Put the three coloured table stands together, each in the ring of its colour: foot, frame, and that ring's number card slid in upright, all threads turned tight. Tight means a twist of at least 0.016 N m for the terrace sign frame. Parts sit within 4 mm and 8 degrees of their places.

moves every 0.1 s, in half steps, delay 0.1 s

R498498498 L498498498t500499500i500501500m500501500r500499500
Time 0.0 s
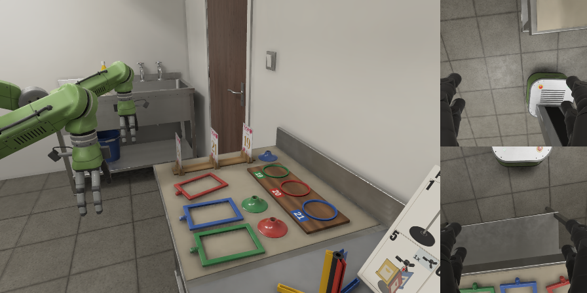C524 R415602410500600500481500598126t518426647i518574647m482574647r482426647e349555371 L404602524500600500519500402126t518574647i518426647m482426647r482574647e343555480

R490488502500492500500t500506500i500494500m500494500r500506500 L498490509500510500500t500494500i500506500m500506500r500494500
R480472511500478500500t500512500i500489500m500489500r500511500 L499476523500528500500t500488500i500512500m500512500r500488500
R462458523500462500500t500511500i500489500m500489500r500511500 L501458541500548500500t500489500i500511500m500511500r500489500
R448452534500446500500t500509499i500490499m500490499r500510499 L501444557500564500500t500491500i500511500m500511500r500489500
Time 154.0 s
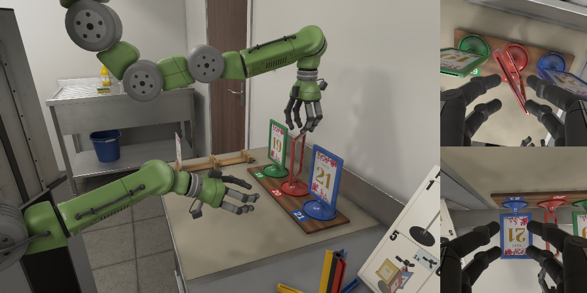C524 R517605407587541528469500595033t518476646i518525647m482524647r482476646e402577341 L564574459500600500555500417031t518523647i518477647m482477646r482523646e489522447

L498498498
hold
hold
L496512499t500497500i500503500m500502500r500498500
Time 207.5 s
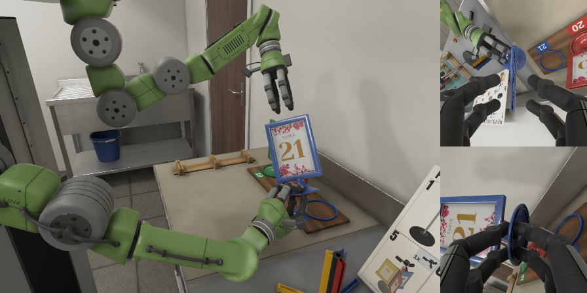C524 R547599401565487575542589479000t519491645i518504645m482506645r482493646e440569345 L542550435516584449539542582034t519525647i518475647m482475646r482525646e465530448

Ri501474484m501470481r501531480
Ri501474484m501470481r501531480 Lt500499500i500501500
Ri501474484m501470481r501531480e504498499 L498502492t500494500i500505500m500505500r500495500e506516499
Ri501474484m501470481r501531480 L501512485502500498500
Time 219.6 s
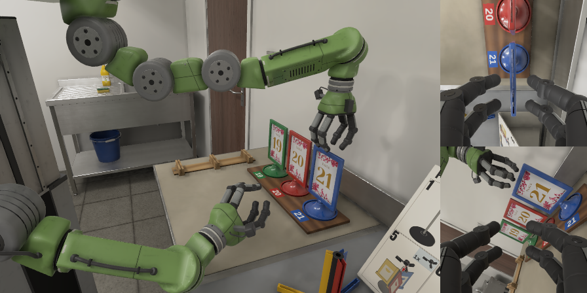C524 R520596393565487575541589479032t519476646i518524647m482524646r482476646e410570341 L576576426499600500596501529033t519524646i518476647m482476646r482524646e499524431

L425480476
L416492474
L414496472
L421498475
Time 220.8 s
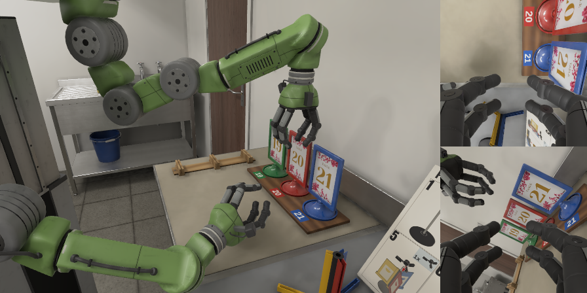C524 R520596393565487575541589479032t519476646i518524647m482524646r482476646e410570341 L547569417498600500596502529033t519524646i518476647m482476646r482524646e475529428

hold
hold
L498500500
hold
hold
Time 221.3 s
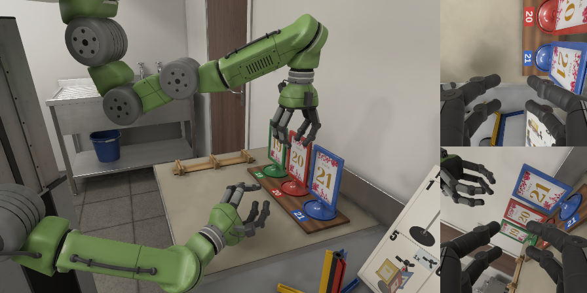C524 R520596393565487575541589479032t519476646i518524647m482524646r482476646e410570341 L547569417498600500596502529033t519524646i518476647m482476646r482524646e475529428

hold
hold
hold
hold
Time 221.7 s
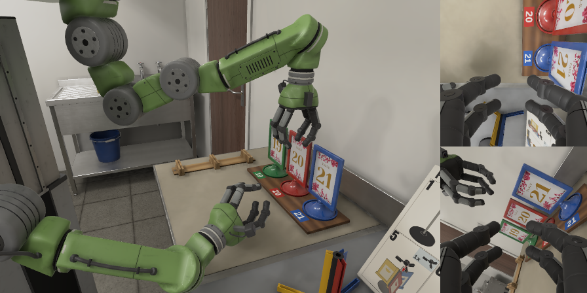C524 R520596393565487575541589479032t519476646i518524647m482524646r482476646e410570341 L547569417498600500596502529033t519524646i518476647m482476646r482524646e475529428

hold
hold
hold
hold
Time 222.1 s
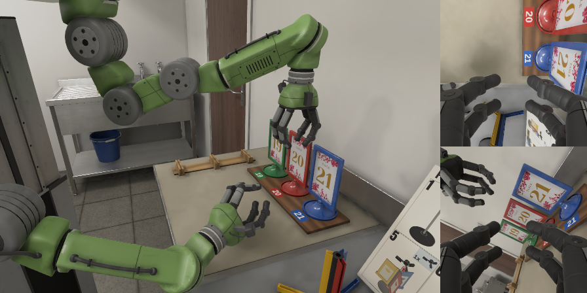C524 R520596393565487575541589479032t519476646i518524647m482524646r482476646e410570341 L547569417498600500596502529033t519524646i518476647m482476646r482524646e475529428

done
